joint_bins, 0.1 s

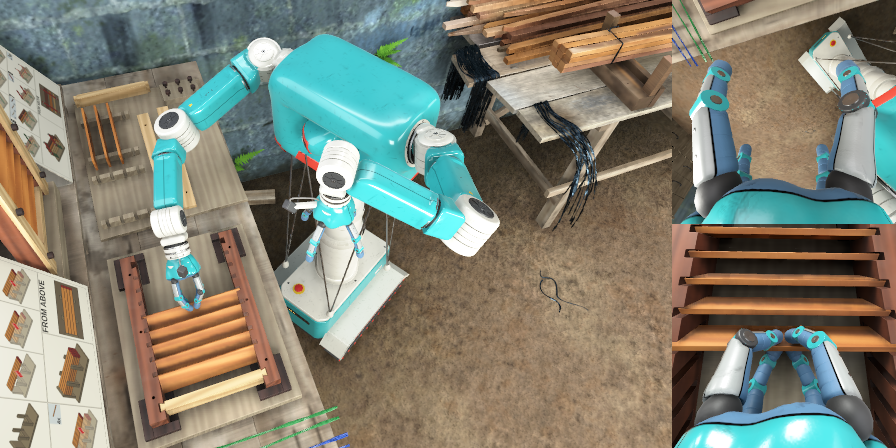R joints 71 27 -61 65 81 -45 120, 636 -8 59, 37 60 -71, 35 -80 -49, 9, tips 0 -11 122, 10 0 123, 0 11 123, -11 0 123. L joints 101 64 -56 99 -66 113 -25, 415 236 343, 0 0 -100, 0 -100 0, 126, tips 0 73 123, 73 0 123, 0 -73 123, -73 0 123. Torso joints 385. Base. Camera 943 583 1253, -49 -32 -81, -61 79 6

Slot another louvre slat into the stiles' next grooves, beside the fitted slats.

128 127 128 127 128 128 128 0 128 128 128 128 128 128 128 128 128 128 128 128 128 128 128 128 128 128 128 255 128 128 128 128 128 128 128 128 128 128 128 128 128 128 128 128
